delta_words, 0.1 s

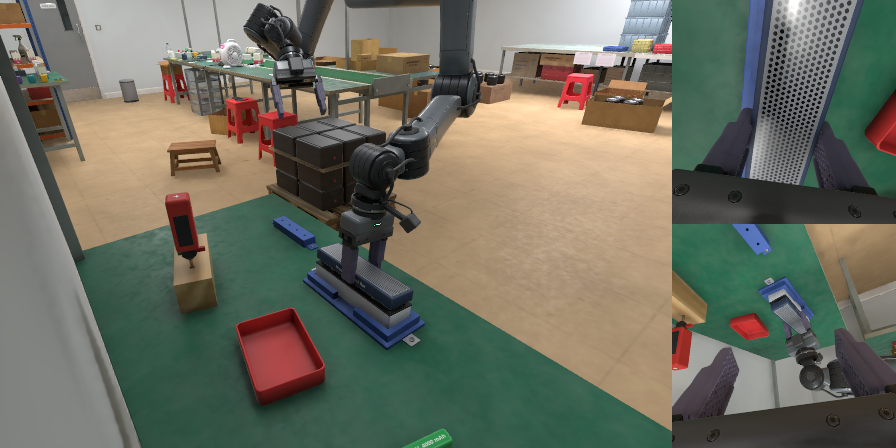R -86 203 970, 20 76 -62, 95 0 31, 94. L 41 441 635, -10 99 -8, -78 -13 -62, 57. Base. Camera 515, -1 47 88, 100 2 0

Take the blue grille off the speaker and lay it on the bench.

R right 0 L left 2 down 1 near 2 tipaway 2 tipright 2 close 10 B500500500
